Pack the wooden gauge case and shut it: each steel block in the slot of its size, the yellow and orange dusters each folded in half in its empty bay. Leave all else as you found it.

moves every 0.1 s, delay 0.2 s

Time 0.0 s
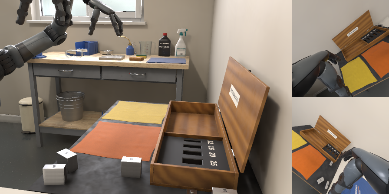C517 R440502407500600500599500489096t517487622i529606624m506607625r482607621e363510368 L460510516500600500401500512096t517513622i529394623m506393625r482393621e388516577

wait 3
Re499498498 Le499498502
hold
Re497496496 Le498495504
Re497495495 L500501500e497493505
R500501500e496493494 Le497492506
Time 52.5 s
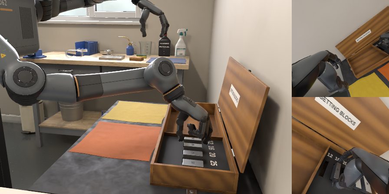C517 R537582418499600501593502464035t517511624i527581625m506544575r487540566e428539402 L509510510500600499401500512053t517488624i527418625m506418625r484418621e427470585

R485471523500497500500
R475486538500497500500 L499502501
R470496547500496500500 L497512507500501500500
R470500548499496500500e491509504 L495524514
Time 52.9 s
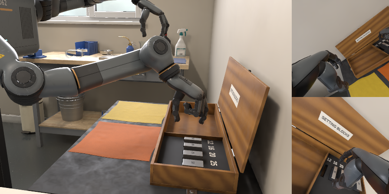C517 R532569425499600502594501466035t517511624i527581625m506544575r487540566e427539401 L509510510500600499401500512053t517488624i527418625m506418625r484418621e427470585

R470501548500497500500e495505500 L493536520500502500500
R470500547500497500500e498502500 L491544523500503500500
R469501548500497500500e499501504 L490548525500503499500
R470501548500497500500e503498505 L490548526500503499500
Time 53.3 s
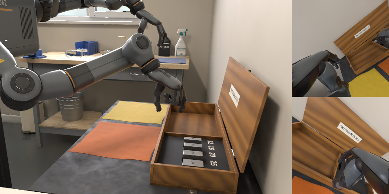C517 R519569446500600501596500471035t517511624i527581625m506544575r487540566e423543403 L507522517500600500401500514054t517488624i527418625m506418625r484418621e422471588

R470500547500497501500e506496506 L490548526500503500500
R471500547500496501500e510492505 L490548525500503500500
R471501547500496500500e515487504 L491548525500503500500
R470501546500497500500e517485506 L491548525500503500500
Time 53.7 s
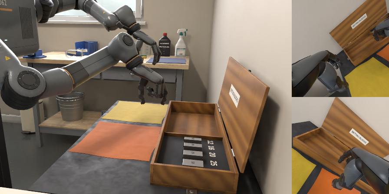C517 R506569466500600501597500476035t517511624i527581625m506544575r487540566e424543405 L503543528501600500402501519054t517488624i527418625m506418625r484418621e413472592

R470505545500497500500e511491515 L492549523500502500500
R471510544500496500500e502500523 L492551520500502499500
R477524536500496500500e496506520 L494552514500503499500
R484537526500496501500 L496551510500503500500
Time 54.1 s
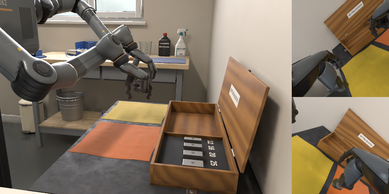C517 R493570486501600500598499481035t517511624i527581625m506544575r487540566e430538409 L500564538501600500403501523054t517488624i527418625m506418625r484418621e410476593

R492537513500497500500 L498541504500502500500
R497529503501498500500 L499530501500502500500
R499515499 L500515499
R500505499500499500500
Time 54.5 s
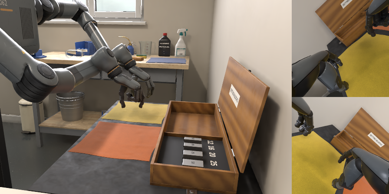C517 R488582496501600499599499485035t517511624i527581625m506544575r487540566e427541416 L498583542501600500404501526054t517488624i527418625m506418625r484418621e413486594

R500500500 L500499500
hold
hold
hold
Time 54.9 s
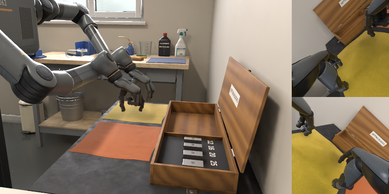C517 R487586496501600500599499487035t517511624i527581625m506544575r487540566e427542415 L498587541501600500404501527054t517488624i527418625m506418625r484418621e414489593

Ri500501500m500500501
Rt500495501i501507501m500501512r500499505
Rt500486501i502516501m500511532r500502526
Rt500481499i502518499m500540545r498529550
Rt500482497i502516497m500559536r496556548
Rm500552517r495557528
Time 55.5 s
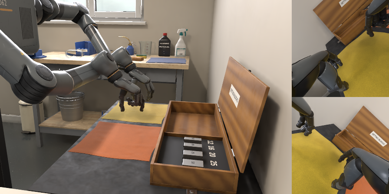C517 R487586496501600500599499487045t517505625i527589626m506545589r487539575e427542415 L498587541501600500404501527054t517488624i527418625m506418625r484418621e414489593

Rm500525503r497537506
Ri500502500m500510500r498519498
Rr499510498
Rm500503500
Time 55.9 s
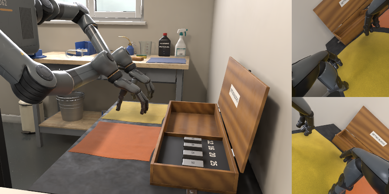C517 R488586496501600500599499487096t517488622i529605623m506604625r483597623e427542415 L498587541501600500404501527054t517488624i527418625m506418625r484418621e414489593

hold
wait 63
R500501500t500512502i499495501m500494500r501494500 L500501499
R501503499500501500500t500518502i499489501m500489500r501488500 L501502499
R501503499t500517502i499488501m500489500r501488500 L502502499500501500500
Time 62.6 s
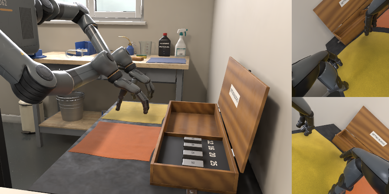C517 R488586496501600500599499487096t517488622i529606624m506607625r482607621e427542415 L498587541501600500404501527054t517488624i527418625m506418625r484418621e414489593

R501503499t500512500i499488500m500489500r501488500 L502502499
R500503499500501500500t500504500i499489500m500489500r501488500 L501502498
R500503498t500505500i499490500m500489500r501489500 L501502498
R501503499t500506500i500501500m500501500r500497500 L501502499500501500500
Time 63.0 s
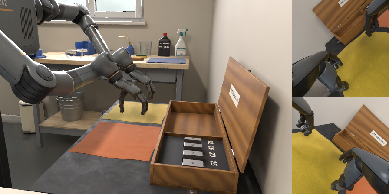C517 R488588495501600500599499486071t517506624i528592625m506595625r483593621e426542416 L499588541501600500404501528054t517488624i527418625m506418625r484418621e414490593

R501503499500501500500t501516499i500498500m500501500r500499500 L501502499
R501503499t500501500i500497500m500496500r500498500 L501502499500501500500
R501503499t500504499i499493499m500494499 L501502499
R501505499500501500500t500494500i500499500m500499500r500498500 L501503499
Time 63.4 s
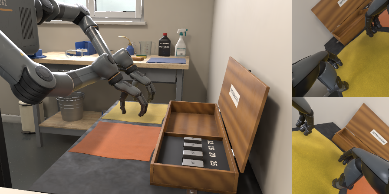C517 R488589495501600500599499484057t517514624i527586625m506589625r484585621e426542416 L499589540501600500404501529054t517488624i527418625m506418625r484418621e415491593

R500506499t500497500i500499500m500499500 L501505499
R500509499t500496500i500501500m500498500 L500509499
R500511499 L500512499
R500508500 L500508500
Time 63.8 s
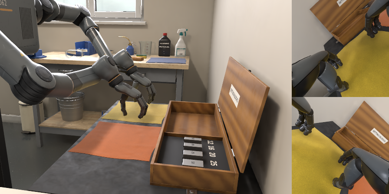C517 R488591495501600500599499483053t517514623i527582625m506585625r484582621e426543416 L500590540501600500405501530054t517488624i527418625m506418625r484418621e416492592

Rt500499500
R500504499500500500500
hold
Rt501502500i500497500m500497500r500497500 L500503500t500498500i500503500m500503500r500503500
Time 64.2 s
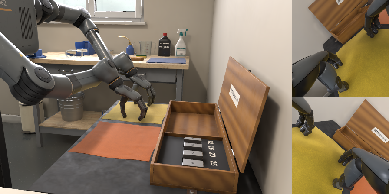C517 R488593495501600500599499483053t516513623i527582625m506582625r484582621e425543416 L500593540501600500405501530054t517488624i527418625m506418625r484418621e416494592

R501504499t501505500i500495500m500495500r500495500 L501503500t500495500i500505500m500505500r500505500
R503505499m500495500 L503504500
R504505499i500495500m500495500r500495500 L504504500500501500500i500505500m500505500r500505500
R505505498t501500500i500495500m500495500r500495500 L504504500i500505500m500505500r500505500
R506505498i500495500m500495500r500495500 L504504499500500500500i499505500m500505500r500505500
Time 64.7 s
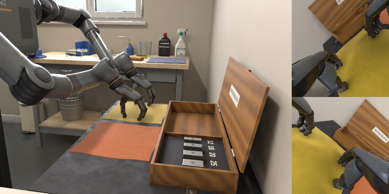C517 R489593495501600500599499484049t516512623i526577625m506578625r485578621e425543416 L500593540501600500405501530051t517489624i526421625m506421625r485422621e417495592

R506505498i500495500m500495500r500495500 L505504499t500500499i499505500m500505500r500505500
R505504499i500496500m500495500r500495500 L505504500i499506500m500505500r500505500
R505504499t501503500i500496500m500495500r500495500 L504504500i499506500m500505500r500505500
R506504498i500496500m500495500r500495500e503497499 L503504500i499506500m500505500r500505500
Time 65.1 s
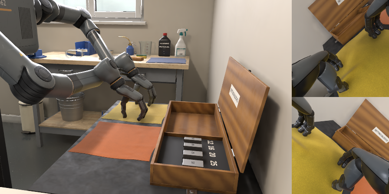C517 R490593494501600500599499484047t516508623i526571624m506572624r485572621e425543417 L502593539502600500405502530046t516489624i526426625m506428625r485428621e418495592

R505504498i500496500m500495500r500495500 L503504500i499506500m500505500r500505500
R505504498i500496500m500495500r500495500 L504504501500500500500i499506500m500505500r500505500
R505504498i500496500m500495500r500495500 L503504501i499506500m500505500r500505500
R505504498i500496500m500495500r500495500 L503504501i499506500m500505500r500505500
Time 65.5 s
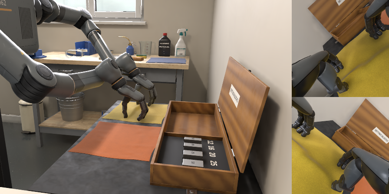C517 R491593494501600500599499484044t516506623i525566624m506567624r486565621e426542417 L503593538502600499405502531040t516489623i525433625m506434625r486435621e418496591

R505504498i500496500m500495500r500495500 L504504501i499507500m500505500r500505500
R505504498500500499500i500496500m500495500r500495500 L503504501i499507500m500505500r500505500
R505504498i500496500m500495500r500495500 L503504501i499507500m500505500r500506500
R505504498i500496500m500495500r500495500 L503504501i499508499m500505500r500506500
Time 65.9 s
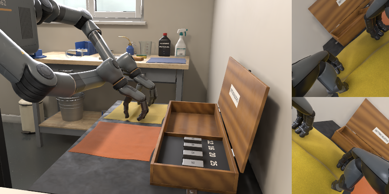C517 R493593494501600500599499484038t516506623i525560624m506561624r486559621e427542417 L505593538503600499405503531034t516489623i525439625m506440625r486441621e419497591

R505504498499501499500i500496500m500495500r500495500 L503504502i499508499m500505500r501506500
R505504498i500496500m500495500r500495500 L503504502i499508499m500505500r501506500
R505504498i500496500m500495500r500495500 L503504502i499507499m500505500r501506500
R505504498i500496500m500495500r500495500 L503504502i499506499m500506500
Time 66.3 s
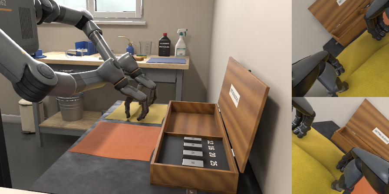C517 R494593494502600500599498483033t517506623i524556624m506556625r487553621e427541417 L506593537503600499405503531027t517489623i524446626m506446625r487448621e420497590

R505504498i500496500m500495500 L503503501500499500500t501488500i500504498m500502499
R505504498i500496500m500495500 L503503501t501477498i499509497m500504498
R505503499t500510500i500498500m500500499 L503503501500500500500t502467494i499513494m500506496
R504504499t501521499i500495498m500498499 L504503500t503465492i499512494m500508497
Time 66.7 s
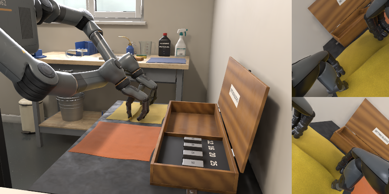C517 R496593494502600500599498483027t517506623i524551625m506550624r487548621e428541417 L507593537503600499405503530018t517487623i523455623m506451624r487453621e421497590

R503504499500500499500t502532496i499489495m500495497 Lt503475492i499509495m500507497
Rt503539492i499486493m500491496 Lt503477492
R502504498t503533492i499490495 Lt503482494m500503499
Rt503526492i499493496
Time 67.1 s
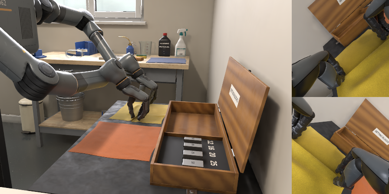C517 R496593494502600500599498484003t516523623i523539620m506545623r487548621e428541418 L507593537503600499405503530000t516465621i523458622m506458621r487453621e421498590

Rm500497499
Rt503526492 Lt504482493
hold
R502502498t503526492 L501500501
R502494498 L501492501
R502484499 L501483500
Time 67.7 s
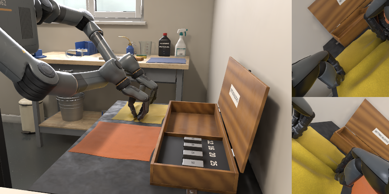C517 R496593494502600500599498483000t517527623i523542622m506544622r487548621e428541417 L507593537503600499405503530000t515464621i523456622m506458622r487453621e421498590

R501475500t503525491 L501475499
R499473500e507493497 L499473499
R499476500t503518493 L499475499
R500481500 L500481500i499511494m500501498r500498500
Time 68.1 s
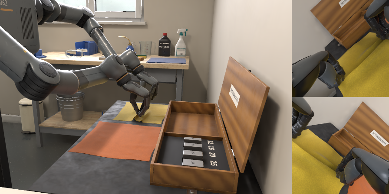C517 R497587493503600500599498483000t516536621i523543622m506542622r487548621e429540417 L508587537503600499405503530000t516464621i523456623m506457622r487453621e420493591

R500489500 L501490500i499508495m500499498r500496500
Ri499492495m500501498r500504500
L500500500t503490497i500505497m500499500
Rm500500499 Lt502500499i500501499m500497501
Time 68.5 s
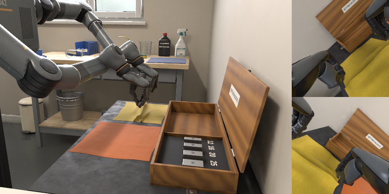C517 R497579493503600500599497483000t516536621i523544622m506543622r487548621e431538416 L508578537503600499405503530000t516463621i523455623m506456622r487451621e419487591

Rt503512496i499493496m500500499 Lt501505501i500498500m500496502r500499500
R499503501t502505498i500502499m500506501r500506500 L499503500t500508502i501492502m500491503r499494500
R499506501t501491501i501515502m500517503r499510500 L498506499500499500500t500512502i502479504m500485502r499487500
R499507501500499500500t500481503i502526503m500528505r498521501 L498507499t500514502i502480502m500482501r499484500
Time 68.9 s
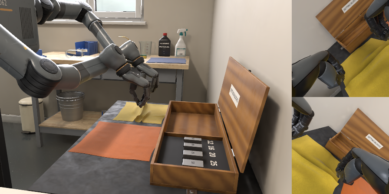C517 R497579493503600500599497483000t516538621i523546623m506545622r487552621e431538416 L508578537503600499405503530000t516464621i523453623m506452623r487449621e419487591

R499507501i502521503m500521502r499516500 L498506500i502482500m500481500r498483500
R498507501500499501500i501515500m500512500r499511500 L498506500500499500500i501490499
R498506501t500496500i501505499 L498506499t500502500
R499506501500499500500 L497507499501499501500t501500500i500499500m500498500e502501499
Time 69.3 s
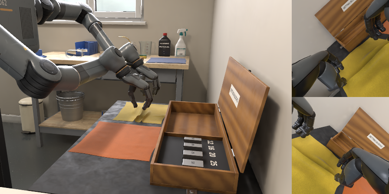C517 R496582494503600500599497484029t516523623i525568626m506570626r485569622e430539416 L507581537503600499405503530029t516478623i525432625m506433625r486433621e419489591

R499507501 L498507500e502502499
R498507501t501501500 L498506500e502501499
R498506501500499501500 L497507500e502503499
R499506501 L498506499500499500500e502504499
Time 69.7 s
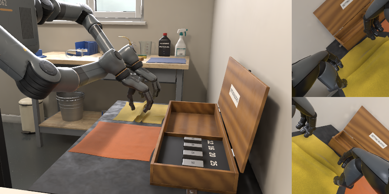C517 R496585494502600500599498485037t516520623i526573625m506573625r485573621e429540416 L506584537502600500404502528037t517480623i526427625m506427625r485426621e419490591

R499508500 L498508500e499508500
R499510500 L499510500e501509499
R500513500 L499513500
R500515500 L500515500
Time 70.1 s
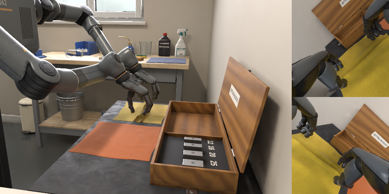C517 R495588495501600500599499486036t517521623i526573625m506573625r485573621e429540417 L505587537502600500404502527036t517480623i526427625m506427625r485426621e420492591

R499514500 L500514500
R499509500 L499509500
Ri500499500 L499504500t500499500i500499500
hold
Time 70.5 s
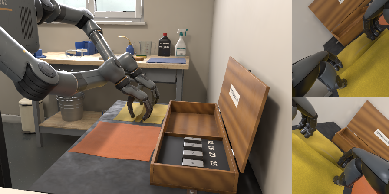C517 R495593495501600500599499486036t517520623i526574625m506573625r485573621e428541418 L505593537502600500404502527037t517480623i526428625m506427625r485426621e420496590

Rt500498501
Rt500501501i500497500m500497500r500496500 Lt500498500i500503500m500503500r500503500
R502505499t500503501i500495500m500495500r501494500 L501504500t500496500i499505500m500505500r501506500
R504505499t500504500m500495500 L503504499m500505500
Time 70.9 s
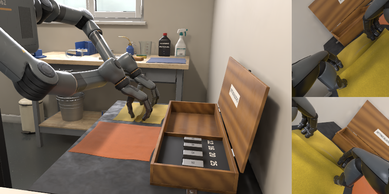C517 R495593495501600500599499486035t517522623i526573625m506573625r485573621e427541418 L505593537502600500404502527036t517480623i526427625m506427625r485426621e420497590

R505506499t500505500i500495500m500495500r501494500 L504505499t500495500i499507500m500505500r501506500
R505506498t501502500i500495500m500495500r501494500 L504505499500500500500t500495500i499507500m500505500r501506500
R506506498i500495500m500495500r501494500 L504505499i499507500m500505500r501506500
R507506498499500499500i500495500m500495500r501494499 L504505499500500500500t501493500i499508499m500505500r501506500
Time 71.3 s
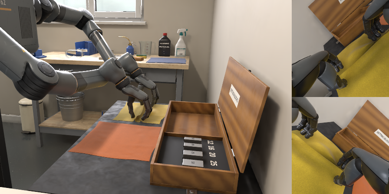C517 R495593495501600500599499487030t516521624i525568625m506568625r486567621e428540418 L506593537502600500404502527033t516480624i526430625m506432625r486433621e421497590

R506506498i500495500m500495500r501494499 L505505499t501492500i499509499m500505500r501506500
R506506497i500495500m500495500r501494500 L505505500i499508499m500505500r501506500
R507506497i499495500m500494500 L506505500499500499500t501489499i499506500m500505500r501506500
R508506498500500498500t501507499i499495500m500494500r500495500 L506505499t501487499i499505500m500505500r501506499
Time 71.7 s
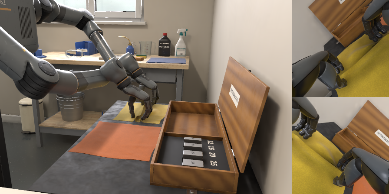C517 R496593495501600500599499487028t516517624i525562625m506561625r486559621e428540419 L507592536502600500404502527025t516480624i525439625m506438625r486440621e422497589

R508505498i499494500m500494500r501494500 L507505499i499506500m500505500r501506499
R508505497i499494500m500494500 L508505499500500499500t501485499i499506500m500505500r501506500
R508505497i499494499m500494499r500495500 L507505499t501486499i499506499m500506500
R507505498499501499500i499494499m500494499 L507505500t501484499i500505499m500506500r500503500
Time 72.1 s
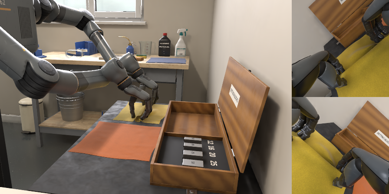C517 R498593495502600501599498487025t515514624i524556625m506555625r487552621e428540419 L508592536503600499404503527016t515478625i524446625m506444625r487448621e422498589

R506505498t501515499i500496499m500498499 L506506500t502483498m500505500
Rt502527496i499492497m500497498 Lt502483498
Rt504537491i499486494m500494497 Lt502482498
Rt504534490i499486494m500493497 Lt502482498
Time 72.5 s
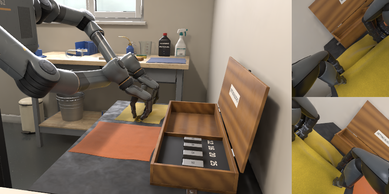C517 R499593495502600500599498487018t515514624i524549624m506548624r487548621e429539419 L509592536503600499404503527006t515474626i524452624m506451625r487452621e423498589

Rt503525491m500493497 Lt502482496i500503499m500502499
Rt503525491i499487494 Lt504472491i499509496m500505497
Rt504527490 Lt505463486i499514494m500507496
Lt506461484i499515493m500508496
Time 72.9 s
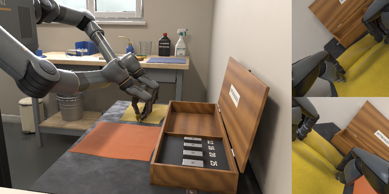C517 R499593495503600500599497487000t516531623i523544623m506545623r487548621e429539419 L509592535503600499404503527000t515468626i524452624m506452625r487452621e423498589

Lm500508495
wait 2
R503495498 L503496501
R503485498 L503486501
R502476499e507494494 L503477500
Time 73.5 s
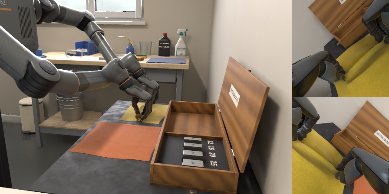C517 R499593495503600500599497487000t516531623i523545623m506545623r487548621e429539419 L509592535503600499404503527000t515465626i523453624m506453624r487452621e423498589

R500472500 L499473499
R498474500 L498474499
R499481501 L499480501
R501490501 L500490501
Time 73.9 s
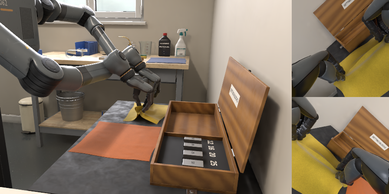C517 R500583494503600500599497486000t516532623i523545623m506545623r487548621e431538417 L510583535504600499404504527000t515465626i523453624m506452624r487452621e422492590

L501497501
R500500499 L501500499
hold
hold
